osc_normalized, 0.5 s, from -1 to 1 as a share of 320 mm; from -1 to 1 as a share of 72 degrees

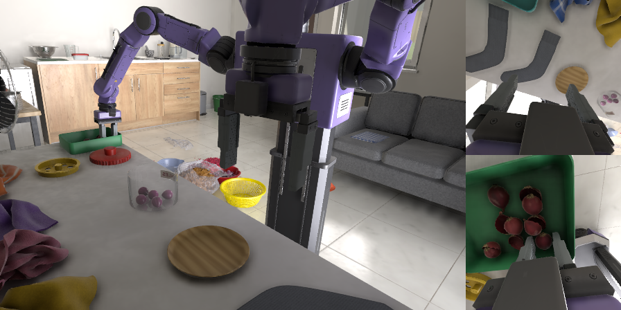R 224 -717 810, 4 -1 -100, -98 19 -4, 36. L 624 240 1075, 0 0 -100, 0 -100 0, 94. Base. Camera 963 430 1234, -77 -54 -35, -58 81 5

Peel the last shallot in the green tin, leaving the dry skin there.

[0.002, 0.001, 0.006, 0.017, 0.081, 0.001, 0.24, 0.000, 0.000, 0.000, 0.000, 0.000, 0.000, -1.00, 0.000, 0.000, 0.000]
